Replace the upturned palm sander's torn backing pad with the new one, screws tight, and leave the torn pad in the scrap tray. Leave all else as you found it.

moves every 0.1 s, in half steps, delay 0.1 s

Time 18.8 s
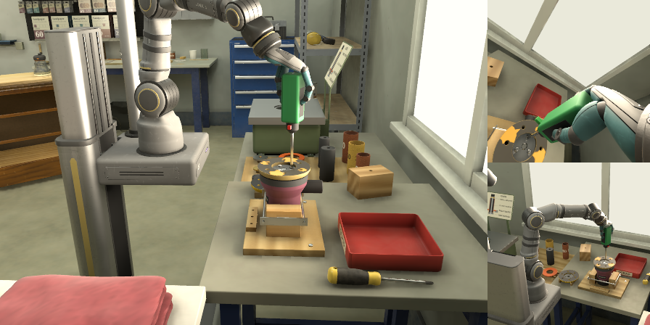C520 R526545488505600500588496454036t512513604i517562605m503562606e445491552

R503514500
hold
hold
R503514500
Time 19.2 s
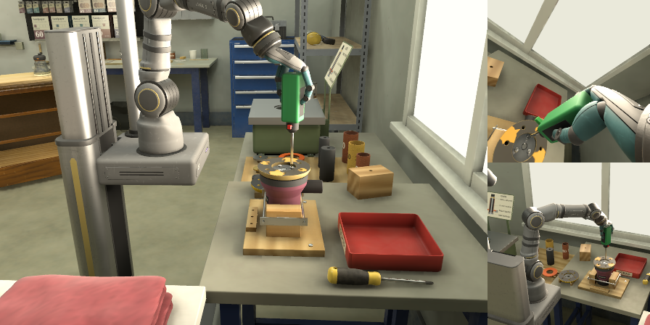C520 R526545488505600500588496454036t512513604i517562605m503562606e445491552

hold
R503514500
hold
hold
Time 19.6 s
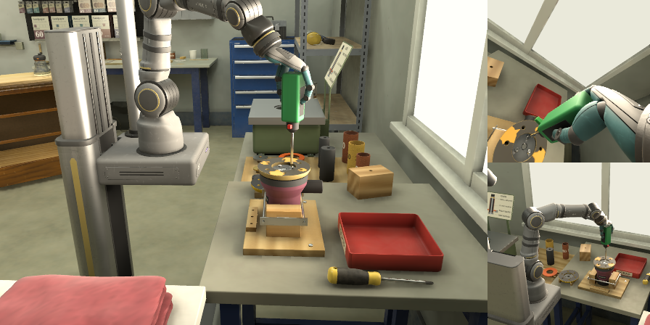C520 R526544488505600500588496454036t512513604i517562605m503562606e445491552

hold
hold
hold
Rt502528492m501485494
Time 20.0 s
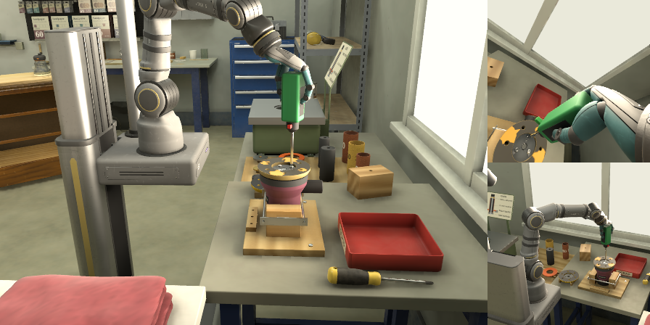C520 R526544488505600500588496454036t512513604i517562605m503562606e445491552

R500514500
hold
R501512498
R503500500
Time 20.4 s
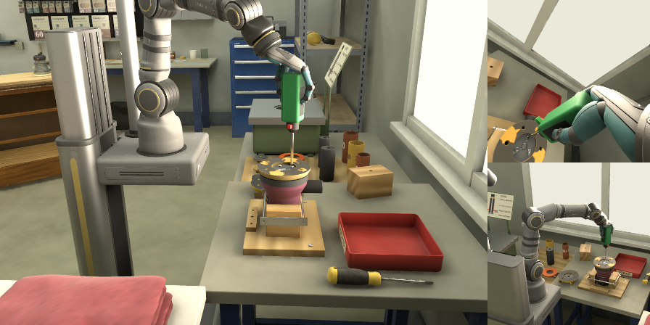C520 R526544488505600500588496454036t512513604i517562605m503562605e444491552

R503488500
R499476502
R493468505
R476470517
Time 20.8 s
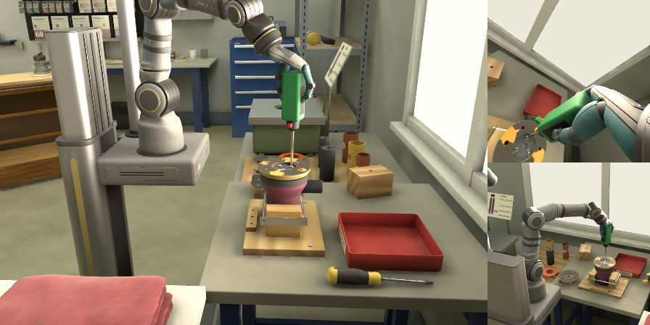C520 R526543488504600500589496454036t512513604i517562605m503562605e444491552

R464482525
R464498525
R474508520
hold
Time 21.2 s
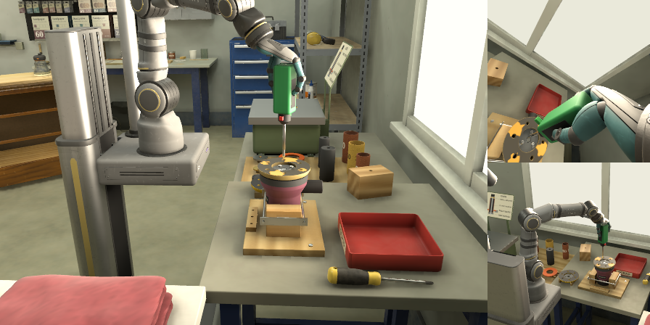C520 R521541492504600500589496454036t512513604i517562605m503562605e437491554

hold
hold
hold
R498504499
R497510497
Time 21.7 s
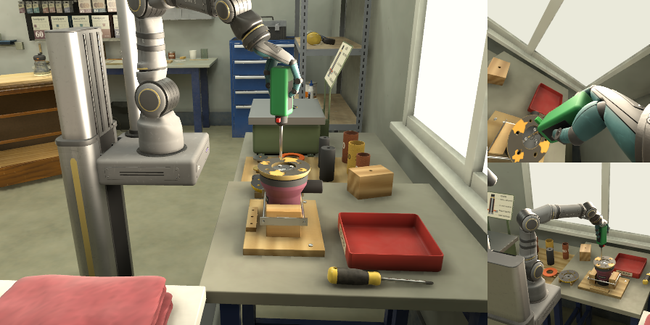C520 R520541492504600500589496454036t512513604i517562605m503562605e436490555

R497514497
R498516499
R500516500
R500516500
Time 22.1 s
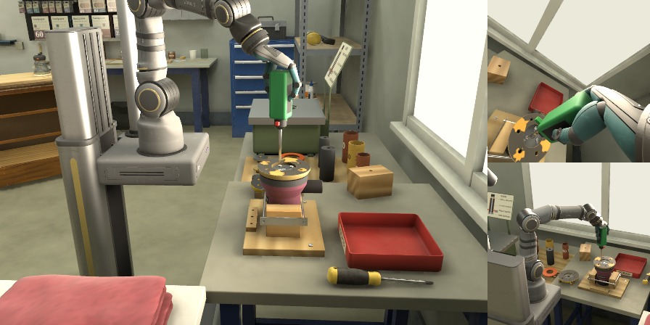C520 R520544492504600500589496454036t512513604i517562605m503562605e436491555

R500516500
R501516498
R501516498
hold
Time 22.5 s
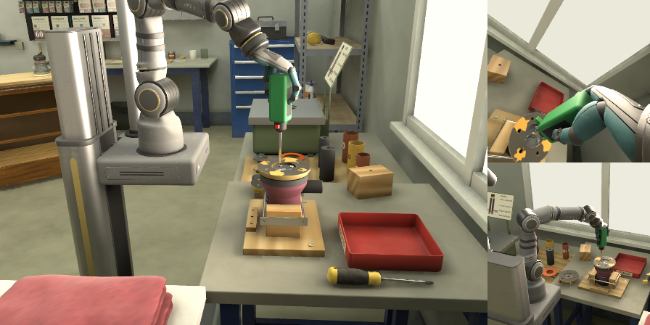C520 R520545492505600500589496454036t512513604i517562605m503561605e436490555

hold
hold
hold
hold
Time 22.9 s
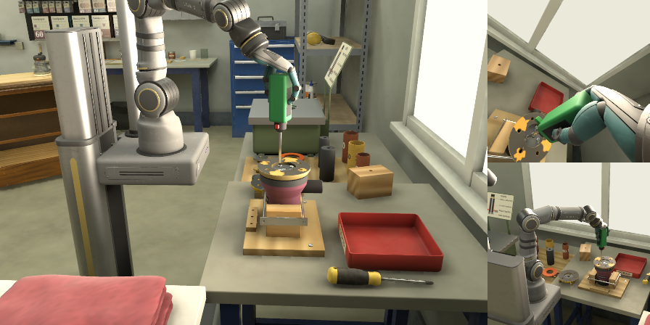C520 R520545492505600500588496454036t513513604i517562605m503561605e437490555

R503512500
hold
hold
hold
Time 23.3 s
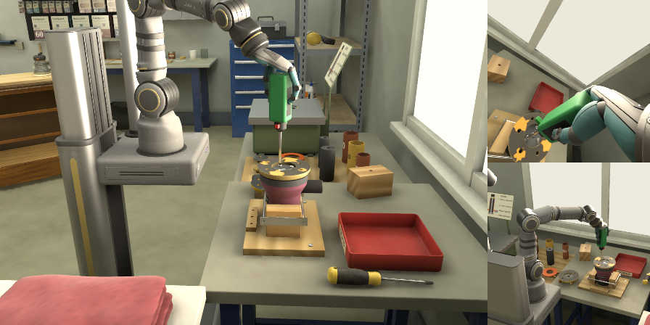C520 R520545492505600500588496454036t513513604i517562605m503561605e437491555

hold
R502512501
hold
hold
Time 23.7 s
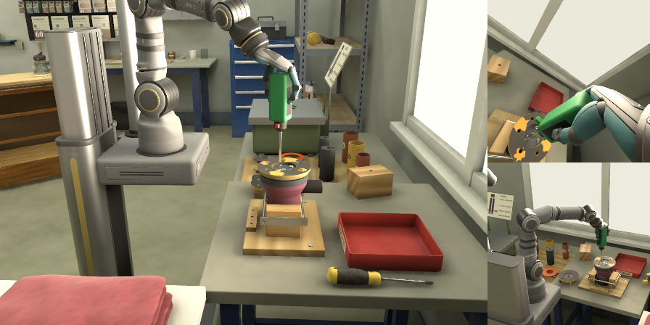C520 R520545492505600500588496454036t513513604i517562605m503561605e437490555

hold
hold
R501512498
hold
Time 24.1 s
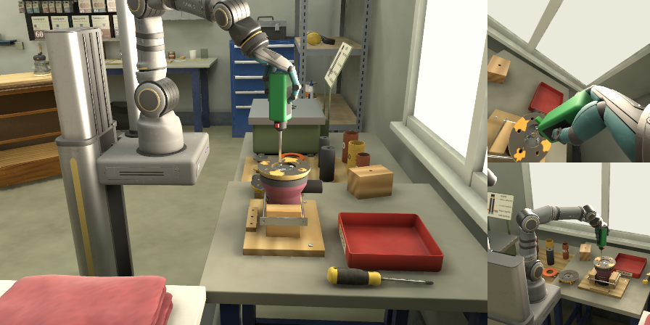C520 R520545492505600500588496454036t513513604i517562605m503561605e436490555

hold
R503512500
hold
hold
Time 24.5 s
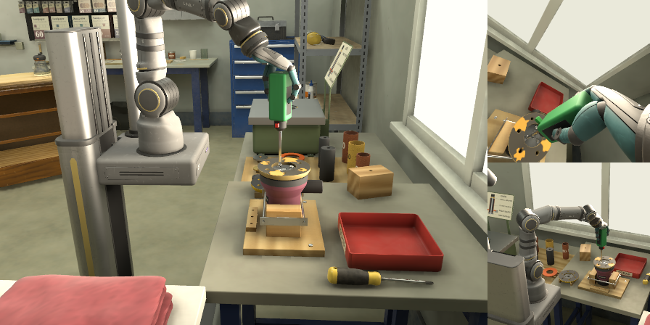C520 R520545492505600500588496454036t513513604i517562605m503561605e436490555

hold
hold
hold
hold
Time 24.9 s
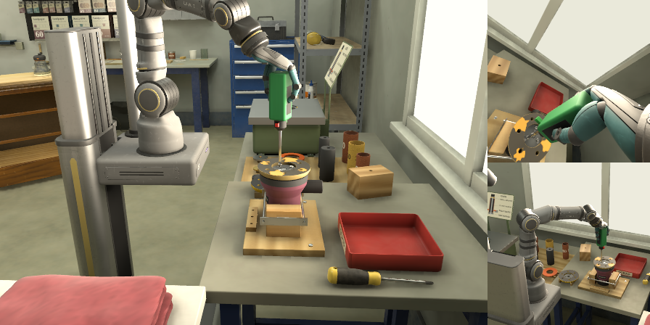C520 R520544492505600500588496454036t513513604i517562605m503561605e436490555

hold
hold
hold
hold
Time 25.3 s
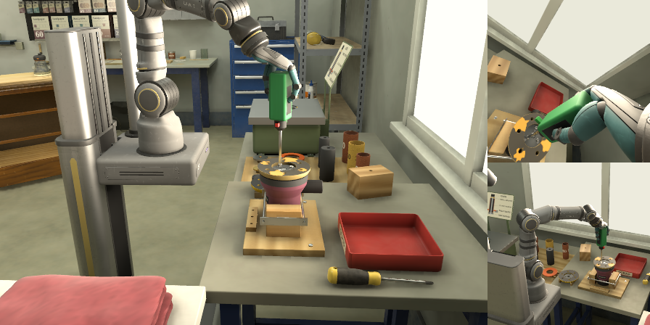C520 R520544492505600500588496454036t513513604i517562605m503561605e436490555

hold
hold
hold
hold
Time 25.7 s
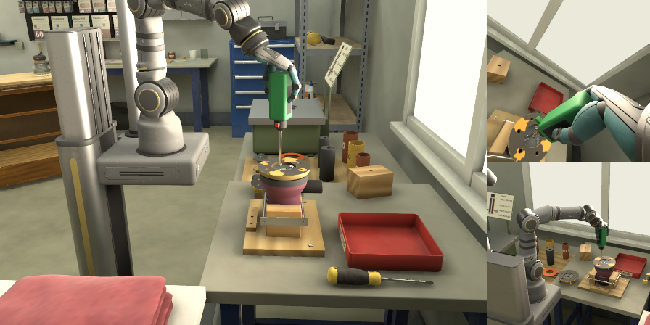C520 R520544492505600500589496454036t513513604i517562605m503561605e436490555

R501512498
R501502498
R503490497
R501478493
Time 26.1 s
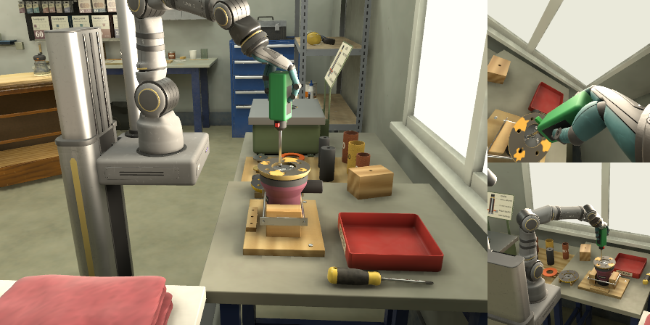C520 R520544492505600500589496454036t513513604i517562605m503561605e436491555

R500468487
R498470470
R498480455
R498498455
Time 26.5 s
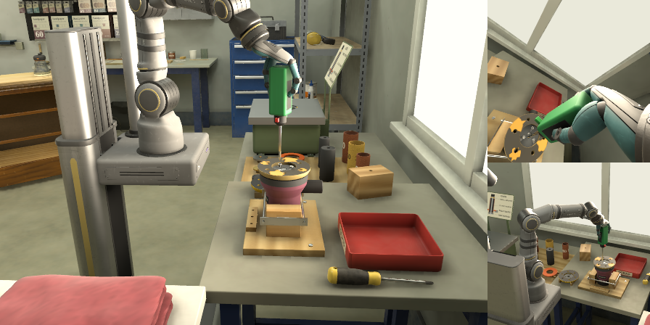C520 R519540488504600500589496454036t513513604i517562605m503561605e438491554

R498508465
R499510482
hold
hold
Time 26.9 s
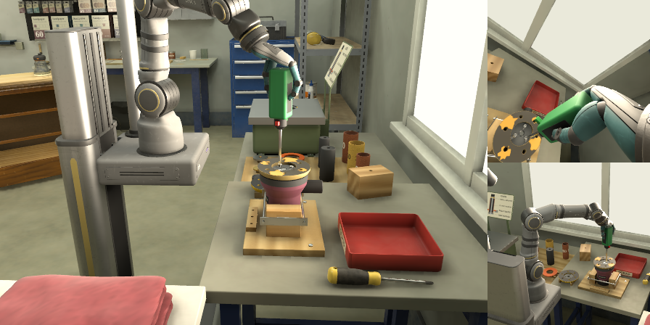C520 R519541484504600500589496454036t513513604i517562605m503561605e441491553

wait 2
R502504501
R502508501
R502512501
R500514500
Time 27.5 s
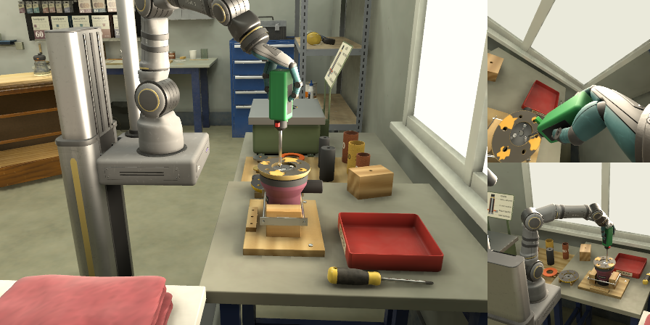C520 R519542484504600500589496454036t513513604i517562605m503561605e442491552

R500516500
R500516500
R500516500
R500516500
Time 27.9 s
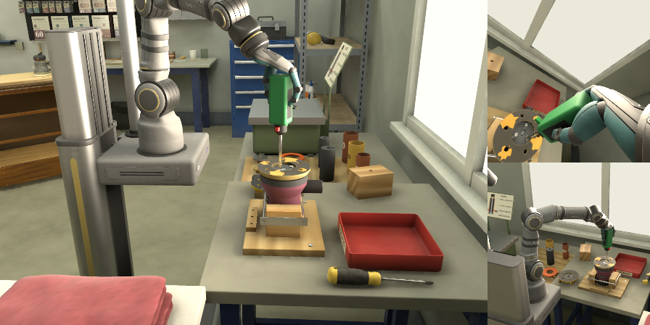C520 R519545484504600500589496454036t513513604i517562605m503561605e442491552

R500516500
hold
hold
R503514500
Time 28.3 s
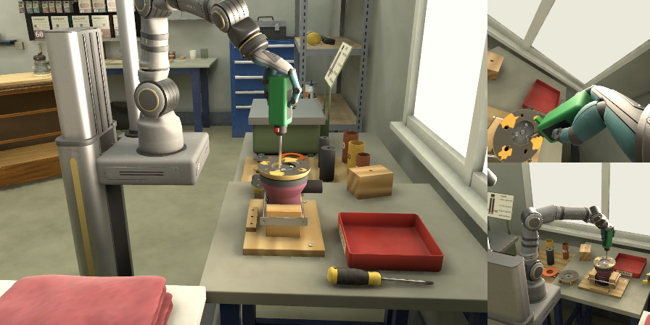C520 R519545484505600500589496454036t513513604i517562605m503561605e442491552

hold
hold
hold
R503514500
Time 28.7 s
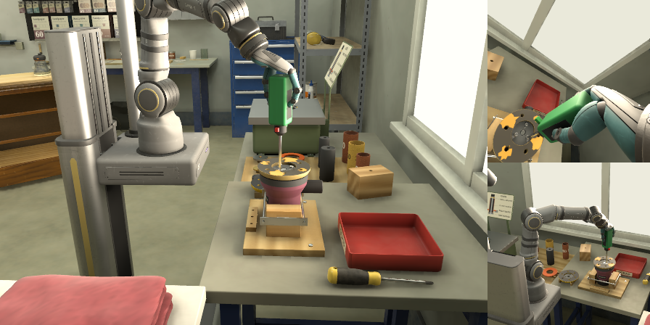C520 R519545484505600500589496454036t513513604i517562605m503561605e442491552

hold
R503514500
hold
R501514498
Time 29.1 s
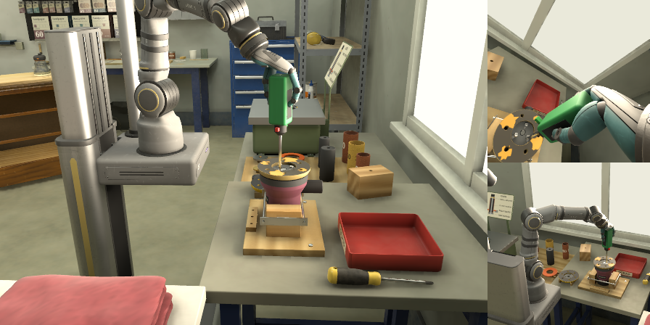C520 R519545484505600500588496454036t513513604i517562605m503561605e442491552

hold
R501514498
R503514500
R503514500
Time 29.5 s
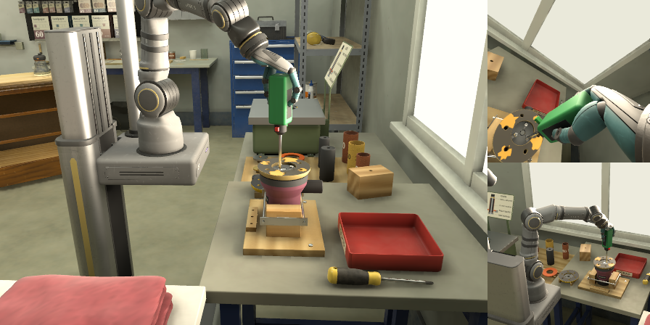C520 R519545484505600500589496454036t513513604i517562605m503561605e442491552

hold
hold
R503514500
hold
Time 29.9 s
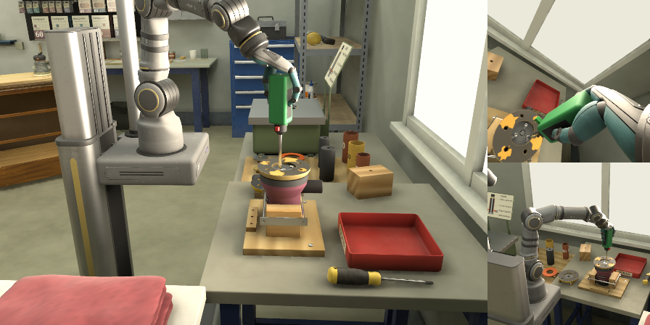C520 R519545484505600500588496454036t513513604i517562605m503561605e442491552

hold
hold
hold
hold
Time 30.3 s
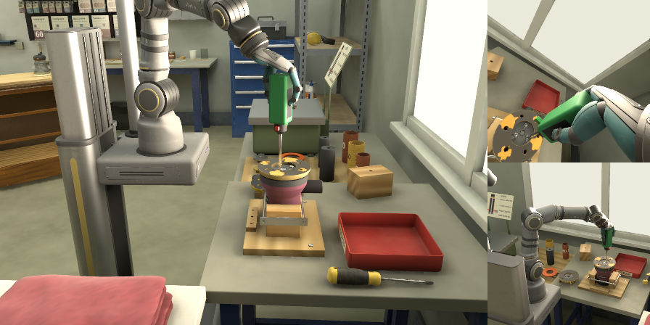C520 R519544484505600500588496454036t513513604i517562605m503561605e442491552

hold
hold
hold
hold
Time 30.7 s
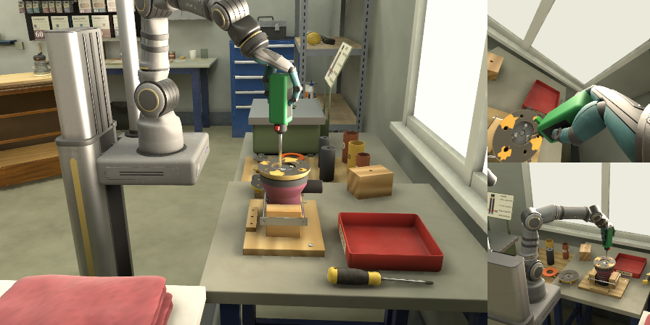C520 R519544484505600500588496454036t513513604i517562605m503561605e442491552

hold
Rt500528493
hold
hold
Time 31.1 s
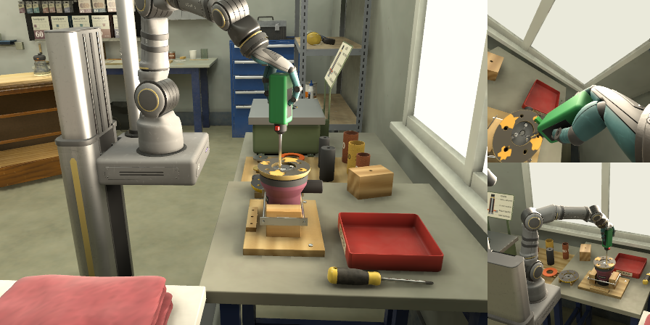C520 R519544484505600500588496454036t512513604i517562605m503561605e442491552

R501512498
R500498500
R503480500
R509462505
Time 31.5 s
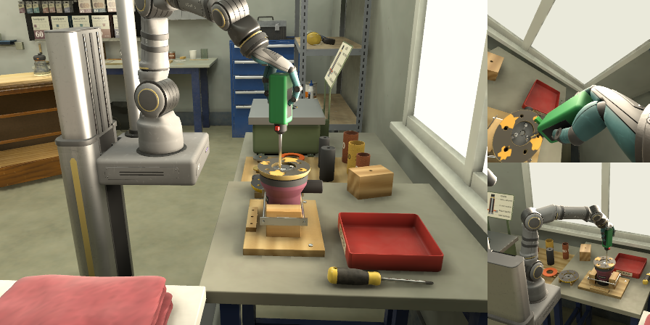C520 R519544484504600500589496454036t512513604i517562605m503561605e442491552

R520448514
R542456534498502499500
R568474555
R594492574498504499500
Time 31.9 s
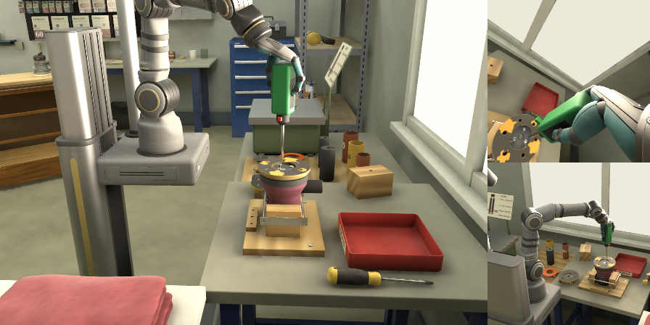C520 R521538486504600500588496454036t512513604i517562605m503561605e442491553

R610504587500504500500
R616512592500504500500
R619522594500504500500
R618530593
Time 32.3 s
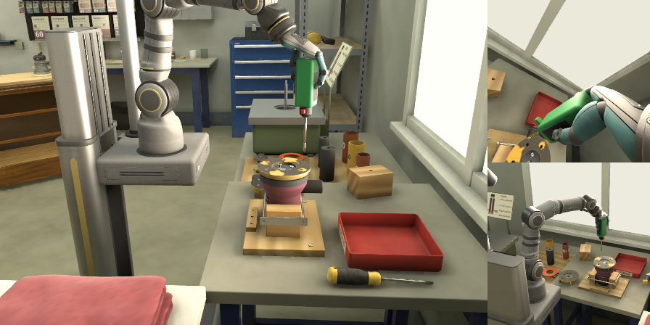C520 R540538500504600499587496452036t512513604i517562605m503561605e449492553

R618536593
R615540593498502499500
R615542593
R615542590500502497500
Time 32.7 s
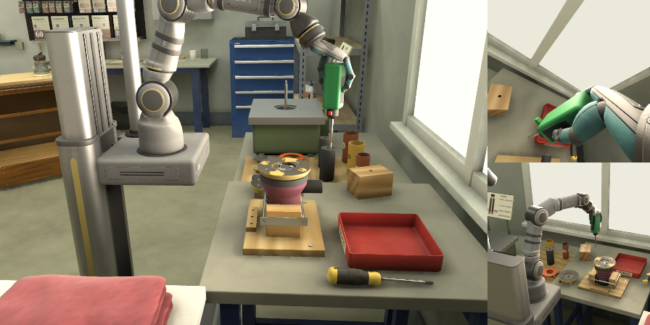C520 R558544515504600499587496450036t512513604i517562605m503561605e461495555

R615542590500502497500
R613542589
R610544587500502500500
R593546576500502500500t502528493
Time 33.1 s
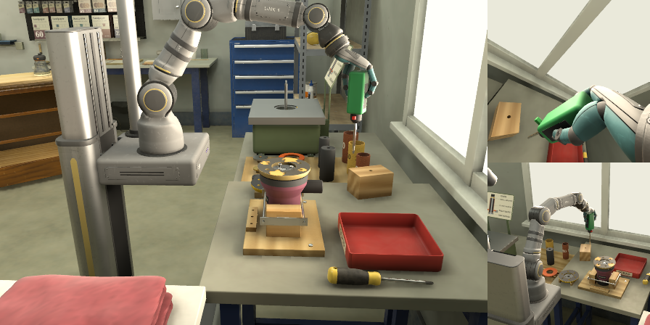C520 R575550527505600498586495449036t512513604i517562605m503561605e472501558

R573550559
R545552537
R523550519
R509534508
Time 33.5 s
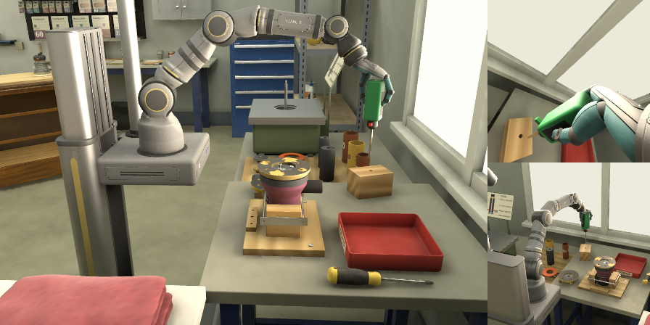C520 R588558538504600498586495449036t512513604i517562605m503561605e484511561

R502518501
hold
hold
hold
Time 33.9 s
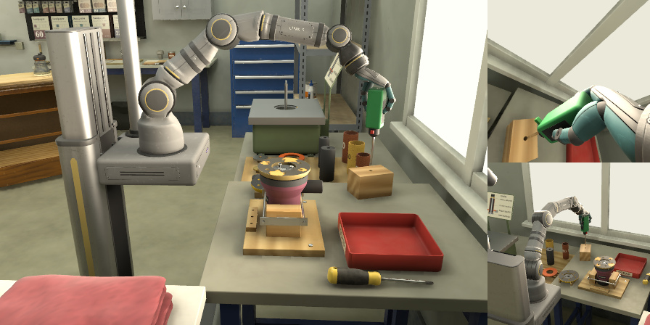C520 R589563539504600498586495449036t512513604i517562605m503561605e486512562

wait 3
R498496496
hold
hold
R498496499
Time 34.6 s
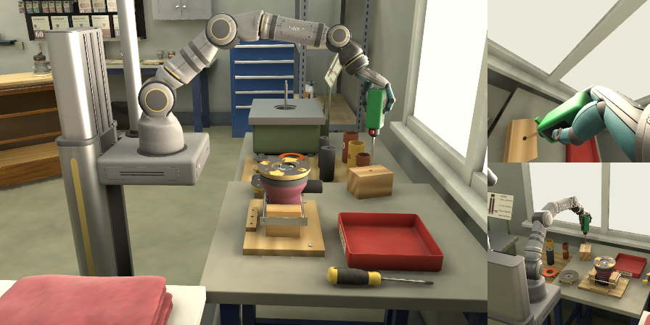C520 R589563538505600498586495449036t512513604i517562605m503561605e485512562

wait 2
R500506500
R502518501
R502530501500502500500
R502536501
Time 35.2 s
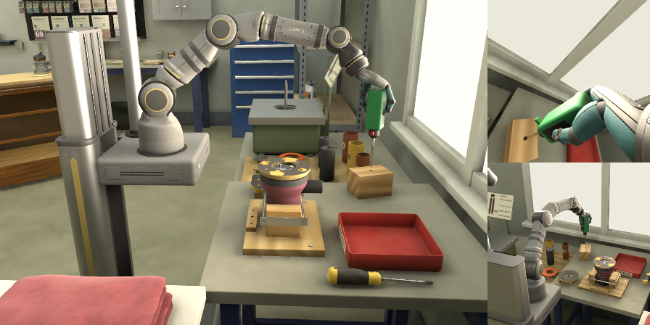C520 R589565538505600498586495449036t512513604i517562605m503561605e486513562

R500538500500510500500
R500538500500522500500
R498544499500538500500e520532539
R500546500500550500500
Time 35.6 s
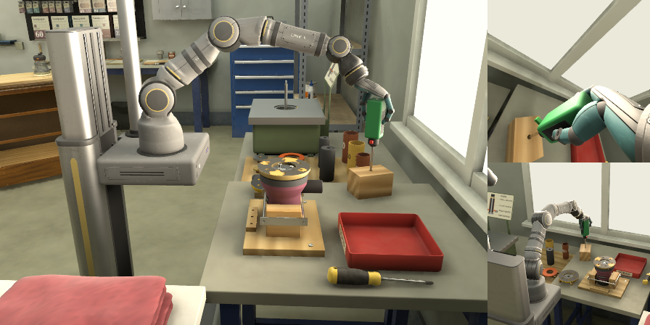C520 R589571539504600498582495443036t512513604i517562605m503561605e487514563

R500548500500554500500
R501546498498552499500
R500540497498542499500
R498536499498532499500t502522496i500490498m500489497
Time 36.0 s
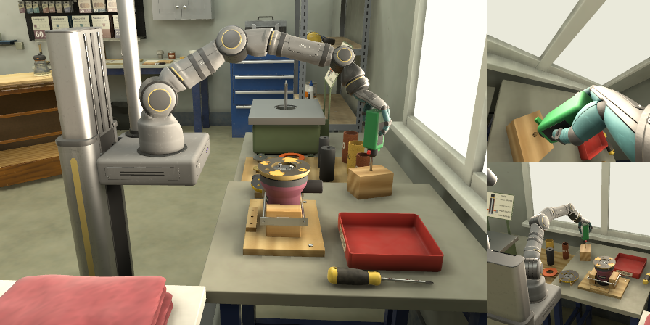C520 R590580538504600496560495421036t512513604i517562605m503561605e493524570

R498522499t501507499i500496499m500496499
Rt500499500i500501500m500501500
Rt500499500i500501500
R498498499t500499500i500502500m500502500
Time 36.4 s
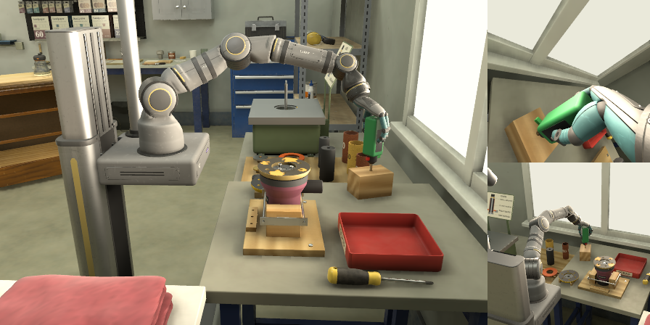C520 R589583538504600496554494416041t512510604i517564605m503564606e494527571

Rt500498500i500502500m500502500
Rt500496500i500505500m500506500
Rt500491500i500512500m500510500
Rt501488500i500515500m500512500
hold
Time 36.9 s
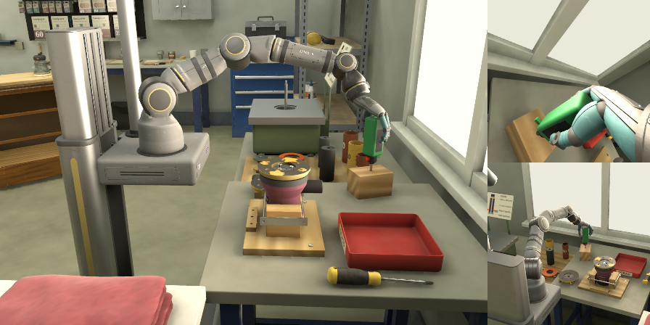C520 R589583538504600496554494416056t512504604i517573606m503572606e494527571

Rt500498500i500503500
Rt500502500i500498500
Rt500503500
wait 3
R501482498
R501460498
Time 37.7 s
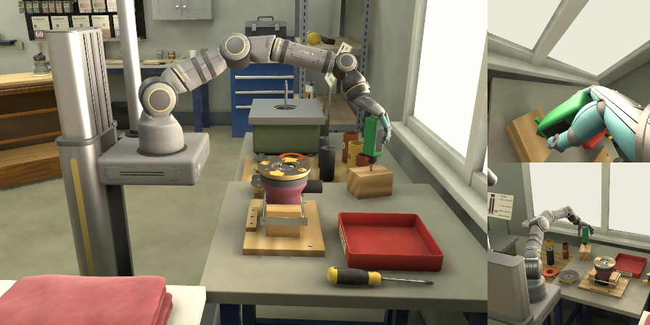C520 R589583538504600496554494416065t513501604i517578605m503578606e494527571

R501426498
R497402497
R489392491
R477394481502498501500
